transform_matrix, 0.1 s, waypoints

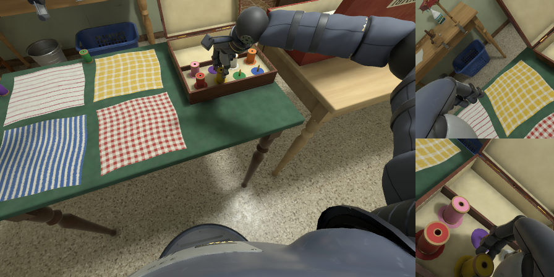R 630 -170 878, 0 0 -100, 98 18 0, 24, tips 15 28 124, 24 67 125, 6 66 125, -10 42 56, -22 42 51. L 558 177 1152, 0 0 -100, -100 0 0, 96, tips 15 12 123, 21 -106 124, 4 -106 125, -13 -107 122, -28 -104 102. Base. Head -12 58. Camera 118 -14 1303, 52 -11 -85, -21 -98 0
right matrix: -0.176 0.984 -0.002 0.630 0.984 0.176 0.000 -0.170 0.001 -0.002 -1.000 0.878; gripper: 0.024; thumb: 0.015 0.028 0.124; index: 0.024 0.067 0.125; middle: 0.006 0.066 0.125; ring: -0.010 0.042 0.056; little: -0.022 0.042 0.051
left matrix: 0.000 -1.000 -0.001 0.558 -1.000 0.000 0.000 0.177 0.000 0.001 -1.000 1.152; gripper: 0.096; thumb: 0.015 0.012 0.123; index: 0.021 -0.106 0.124; middle: 0.004 -0.106 0.125; ring: -0.013 -0.107 0.122; little: -0.028 -0.104 0.102
base: 0.000 0.000 0.000
head: -0.209 1.012

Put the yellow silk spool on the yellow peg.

right matrix: -0.181 0.983 -0.001 0.630 0.983 0.181 0.000 -0.170 0.000 -0.001 -1.000 0.878; gripper: 0.030; thumb: 0.015 0.024 0.124; index: 0.024 0.070 0.125; middle: 0.006 0.070 0.125; little: -0.022 0.042 0.050
left matrix: 0.000 -1.000 -0.001 0.558 -1.000 0.000 0.000 0.177 0.000 0.001 -1.000 1.151
head: -0.207 1.011
